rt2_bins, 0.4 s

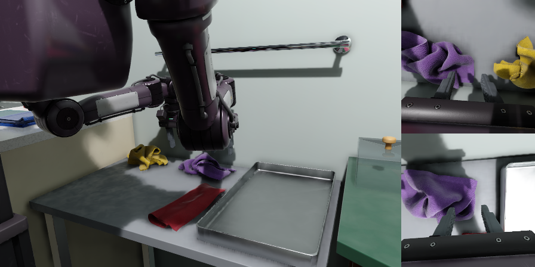R 595 -74 813, 16 0 -99, -1 -100 0, 48. L 604 91 812, 17 0 -99, 0 100 0, 47. Base. Camera -257 -432 1104, 86 44 -25, 44 -90 -4

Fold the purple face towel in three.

0 151 128 122 129 127 128 144 154 126 122 128 128 128 146 128 128 128
